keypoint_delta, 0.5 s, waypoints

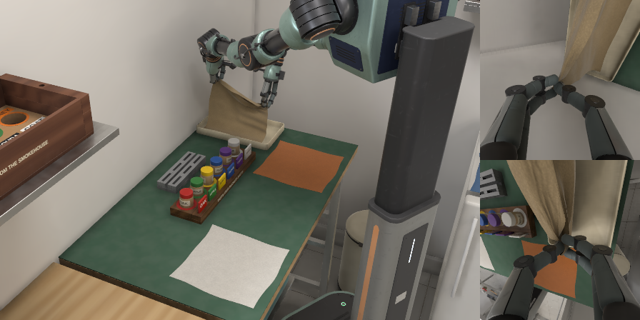R 109 962 1895, -21 93 -30, 39 36 85, 0, tips 0 -1 144, 12 10 146, -12 12 144. L -67 892 1959, 8 82 57, -32 56 -76, 0, tips 0 -1 143, 12 -10 145, -12 -11 145. Base. Camera 1106, 1 54 84, 100 -2 0

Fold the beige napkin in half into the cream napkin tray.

R498499505500500500500500500t500517490i500484493m500491496 L500500500t500485491i500511495m500514494 B500500500
